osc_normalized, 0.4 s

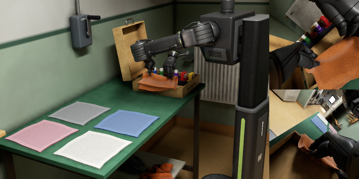R 398 -12 925, -1 8 -100, -19 98 8, 1, tips 12 29 105, 21 42 105, 7 43 107, -9 36 47, -18 35 43. L 532 12 925, -3 15 -99, -19 97 16, 2, tips 14 -28 106, 21 -42 105, 5 -43 106, -8 -36 47, -18 -35 43. Base. Camera -709 1580 1532, 62 -71 -33, -76 -65 -4

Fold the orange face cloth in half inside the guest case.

[0.006, -0.029, -0.010, 0.007, 0.003, 0.000, 1.00, 0.000, 0.000, 0.000, 0.000, 0.000, 0.000, 0.000, 0.000, 0.000, 0.000, 0.000, 0.000, 0.000, 0.000, 0.000, 0.003, -0.023, -0.007, 0.015, 0.004, -0.001, 1.00, 0.000, 0.000, 0.000, 0.000, 0.000, 0.000, 0.000, 0.000, 0.000, 0.000, 0.000, 0.000, 0.000, 0.000, 0.000, 0.000, 0.000, 0.000]
